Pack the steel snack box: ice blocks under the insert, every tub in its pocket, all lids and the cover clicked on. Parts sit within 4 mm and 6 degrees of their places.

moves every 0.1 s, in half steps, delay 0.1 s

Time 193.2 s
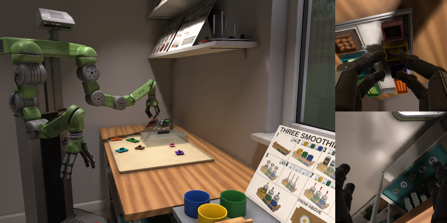C509 R396608524500600500545500589126t518426647i518574647m482574647r482426647e334569563 L468587748503598522406495534019t519518646i518483646m482482646r482517647e411552688

L509502450505540504500i500499500
L508504451506538501500
L509502453504538499500
L509502450504538499500
L509500450506538498500
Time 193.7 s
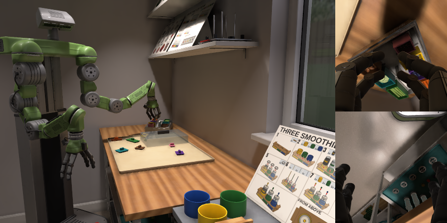C509 R396608524500600500545500589126t518426647i518574647m482574647r482426647e334569563 L471588734510596524424491565020t519518646i518482646m482482646r482518647e407556679

L508502448506538498500
L508502451504538499500
L508502451504540499500
L509502450506540498500
L509502450505538496500
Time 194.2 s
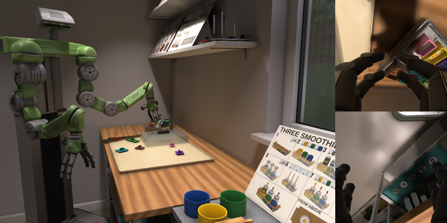C509 R396608524500600500545500589126t518426647i518574647m482574647r482426647e334569563 L474589720521595524455487589020t519518646i518482646m482482646r482518647e400561670

L508502451505538496500
L509502453505538496500
L509502453504540495500
L508502451502540496500
L508502451504538495500
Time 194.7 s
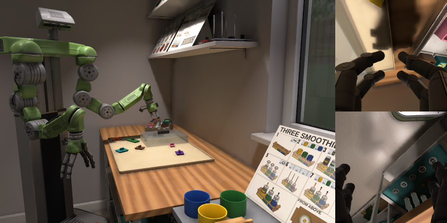C509 R396608524500600500545500589126t518426647i518574647m482574647r482426647e334569563 L477590708531593519486484598020t519518646i518482646m482482646r482518647e395563666

L511502451504538495500
L509502453504538495500
L509502453501538494500
L507502460501534494500
L505500471501526494500
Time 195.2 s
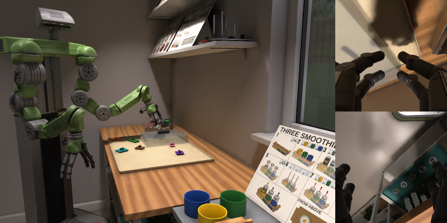C509 R396608524500600500545500589126t518426647i518574647m482574647r482426647e334569563 L481591695540591509519482596020t519518646i518482646m482482646r482518647e391565662

L502500483500514497500
hold
hold
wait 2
B499500500
B491497500
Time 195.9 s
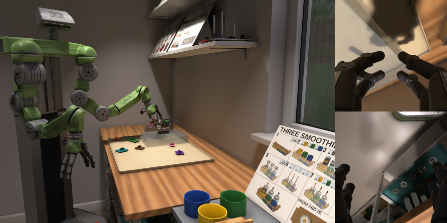C509 R396608524500600500545500589126t518426647i518574647m482574647r482426647e334569563 L481591692543590506528481594020t519518646i518482646m482482646r482518647e389566662

B478493500
B463488499
B453485499
B449484499
B453486499
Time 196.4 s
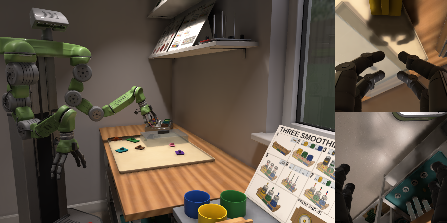C509 R382608526500600500545500589126t518426647i518574647m482574647r482426647e319569566 L467591694542590506528481594020t519518646i518482646m482482646r482518647e375566664

B463489499
B477493500
hold
hold
hold
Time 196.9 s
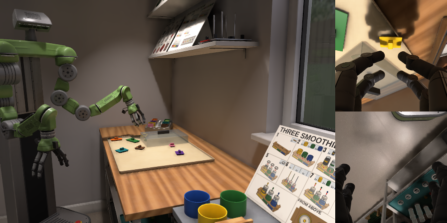C509 R363608529501600500545500589126t518426647i518574647m482574647r482426647e303569568 L449590697543590506528481594020t519518646i518482646m482482646r482518647e358566667

hold
hold
hold
hold
hold
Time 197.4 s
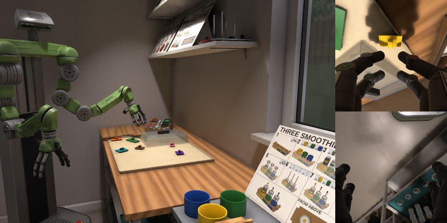C509 R365608529500600500545500589126t518426647i518574647m482574647r482426647e303569568 L450591696543590506528481594020t519518646i518482646m482482646r482518647e358566667

hold
hold
L507516500501500502500
L514536499502500503500
L523554500
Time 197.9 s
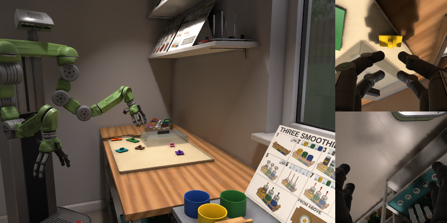C509 R365608529500600500545500589126t518426647i518574647m482574647r482426647e303569568 L451592696542591506528481594020t519518646i518482646m482482646r482518647e359566667

L527558502501500502500
L522548503
L514534502
L507522502
L503514500
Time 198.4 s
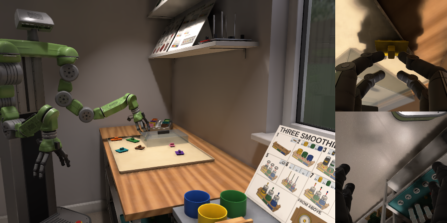C509 R365608529500600500545500589126t518426647i518574647m482574647r482426647e303569568 L457606697540591507529480594020t519518646i518482646m482483646r482518647e362569667

L500508500
hold
Lt500500501m500498501
hold
Lt500498501i500502501m500501501r500497500
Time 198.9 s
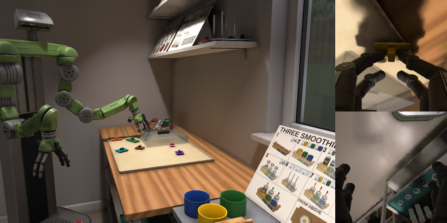C509 R365608529500600500545500589126t518426647i518574647m482574647r482426647e303569568 L458607697541591507528480594020t518518646i518482646m482483646r482518647e362569667

Lt500495500i500504500m500505500r500495500
Lt500494500i500505500m500506500
Lt500494500i500506500m500506500r500495500
Lt500495500i500505500m500505500r500495500
Lt500498499i500501499m500503499r500498499
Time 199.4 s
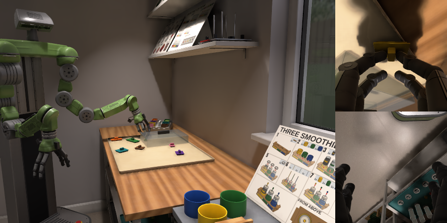C509 R365608529500600500545500589126t518426647i518574647m482574647r482426647e303569568 L458607697541591507528480594010t518513647i518487647m482488647r482513647e362569667

Lt500492496i500510495m500510495r500491495
Lt500486493i500518491m500518491r500483492
Lt501483492i500523489m500521489r500480490
L497500500
L497494500r500483491
